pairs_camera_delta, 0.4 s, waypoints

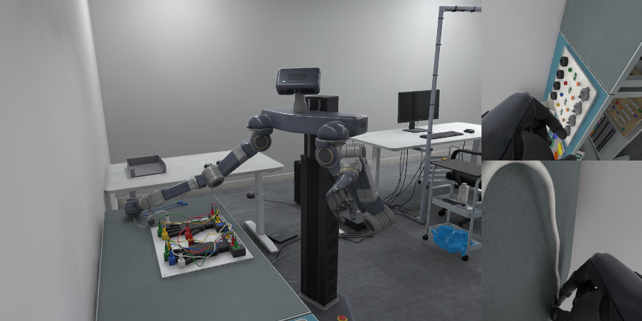R -542 267 1775, -21 34 92, -97 6 -24, 0, tips 14 39 124, 15 60 126, 6 44 71, -10 40 63, -21 40 56. L 330 177 1084, 26 88 -39, 93 -12 34, 11, tips 15 -28 124, 15 -66 126, 6 -43 74, -10 -40 66, -22 -39 60. Base. Camera 1451, -4 -97 -25

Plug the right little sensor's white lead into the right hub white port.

R: position x=+20 y=-20 z=-11 rotation rx=-0.4 ry=+0.6 rz=-0.9 thumb thumb_x=+1 thumb_y=+11 thumb_z=-4 index index_x=+3 index_y=-17 index_z=-6 middle middle_x=+0 middle_y=+0 middle_z=-4 ring ring_x=+0 ring_y=+0 ring_z=-4 little little_x=+0 little_y=+0 little_z=-3 | L: position x=-1 y=-1 z=+0 rotation rx=+0.0 ry=-0.6 rz=+0.0 grip=+1 thumb thumb_x=+0 thumb_y=-1 thumb_z=+0 index index_x=+0 index_y=+0 index_z=+0 middle middle_x=+0 middle_y=+0 middle_z=+0 ring ring_x=+0 ring_y=+0 ring_z=+0 little little_x=+1 little_y=+0 little_z=-1 | base forward=+0 left=+0 turn_left=+0.0
